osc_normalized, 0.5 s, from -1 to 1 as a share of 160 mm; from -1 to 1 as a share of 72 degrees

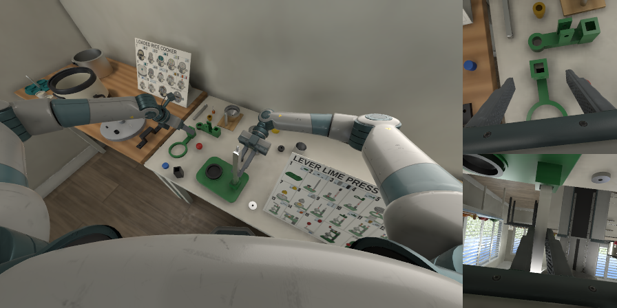R 393 -8 141, -81 48 -33, -51 -86 0, 19. L 656 270 94, 40 -21 -89, -47 -88 0, 93. Base. Camera 125 4 704, 53 2 -85, 4 -100 0

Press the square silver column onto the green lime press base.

[-0.002, -0.004, -0.103, 0.000, 0.000, 0.000, 1.00, 0.000, 0.000, 0.000, 0.000, 0.000, 0.000, -0.45, 0.000, 0.000, 0.000]
